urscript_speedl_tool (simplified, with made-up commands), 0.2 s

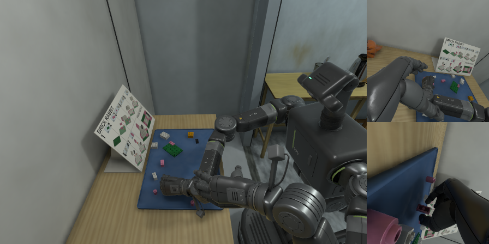R -110 761 532, -22 53 82, -97 0 -26, 14, tips 15 27 124, 15 68 125, 6 44 74, -10 40 66, -22 40 58. L 68 453 344, -7 54 84, 99 -4 11, 96, tips 15 12 123, 21 -106 124, 4 -106 125, -13 -107 122, -28 -104 102. Camera 789, -4 62 78, 100 6 0

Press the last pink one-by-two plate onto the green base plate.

right: speedl(in_tool([-0.038, 0.000, -0.018, 0.00, 0.00, 0.00]), a=5)
right: rq_move(219)
right: set_thumb([0.000, 0.000, 0.000])
right: set_index([0.000, 0.000, 0.000])
right: set_middle([0.000, 0.000, 0.000])
right: set_ring([0.000, 0.000, 0.000])
right: set_little([0.003, -0.007, 0.008])
left: speedl(in_tool([0.000, 0.000, 0.000, 0.00, 0.00, 0.00]), a=5)
left: rq_move(0)
left: set_thumb([0.000, 0.000, 0.000])
left: set_index([0.000, 0.000, 0.000])
left: set_middle([0.000, 0.000, 0.000])
left: set_ring([0.000, 0.000, 0.000])
left: set_little([0.000, 0.000, 0.000])
